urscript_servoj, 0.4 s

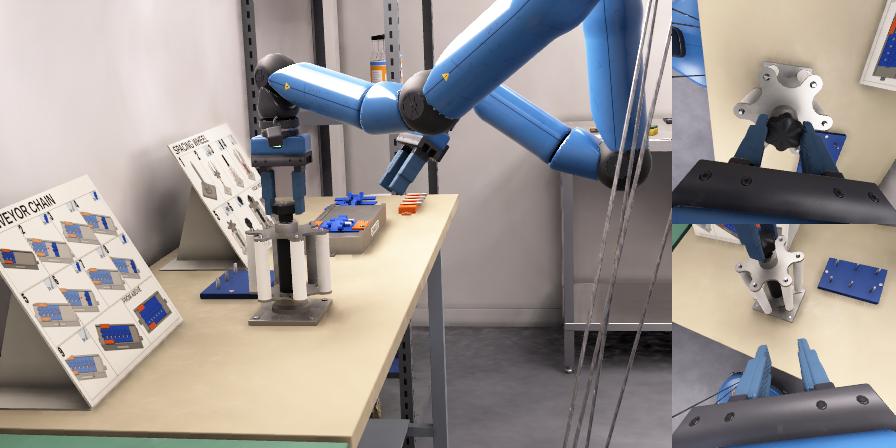R joints 14 -12 136 27 -93 143, 437 -198 208, 54 33 -78, 53 -85 0, 36. L joints -29 46 57 0 -104 -63, 608 -79 193, 0 0 -100, 100 -4 0, 42. Torso joints 796. Base. Camera 145 1691 517, 20 -96 -19, -98 -20 -5
servoj([0.2358, -0.2163, 2.3723, 0.4651, -1.6304, 2.5021]) # right
rq_move(157) # right
servoj([-0.5114, 0.8102, 1.0019, -0.0023, -1.8154, -1.0984]) # left
rq_move(142) # left
set_torso([0.796])
set_base([0.000, 0.000, 0.0000])

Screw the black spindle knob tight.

servoj([0.2371, -0.2179, 2.3736, 0.4660, -1.6302, 2.5011]) # right
servoj([-0.5134, 0.8060, 1.0121, -0.0038, -1.8183, -1.9933]) # left
rq_move(172) # left
set_base([0.000, 0.000, -0.0002])
